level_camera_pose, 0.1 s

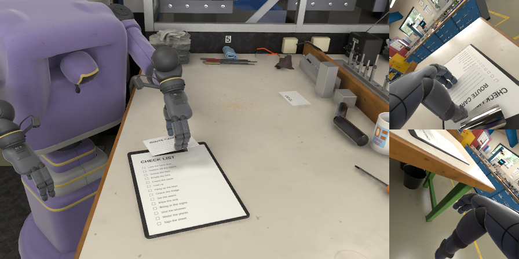R -395 550 675, -1 100 1, 72 1 -69, 83, tips 17 -11 104, 26 92 107, 7 92 107. L -43 439 735, 1 100 -1, -42 1 91, 54, tips 16 -6 106, 26 -76 107, 7 -76 107. Camera 1361, 1 49 87, 100 -1 0
R401637419499600501572501431083t500500500i500500500m500500500 L489610434501600499458501591054t500500500i500500500m500500500

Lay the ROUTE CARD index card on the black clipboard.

R401640419 L489612434501600499458501591039t501493500i500505500m500501500
